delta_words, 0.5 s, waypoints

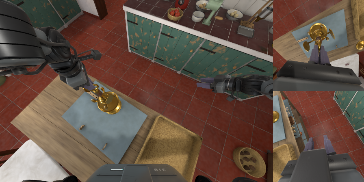R 403 509 255, -46 77 45, 70 0 71, 36. L -202 363 166, 0 100 0, 41 0 -91, 9. Base. Head 0 69. Camera 779, 0 93 36, 100 0 0

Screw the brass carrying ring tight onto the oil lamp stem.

R right 0 tipaway 0 L right 0 cw 1 open 31 B500500500 E501500
